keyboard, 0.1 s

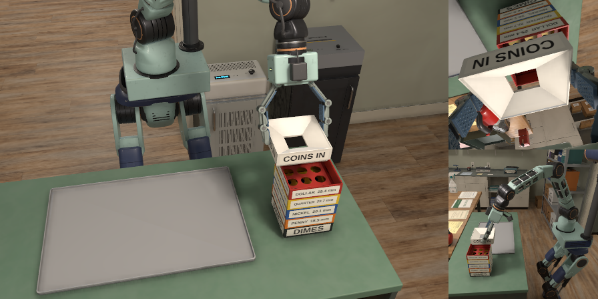R 162 625 795, 9 90 -44, 98 -1 18, 119. Base. Camera 864, 0 64 77, 100 -1 0

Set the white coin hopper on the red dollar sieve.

> d7 f4 s5 x15
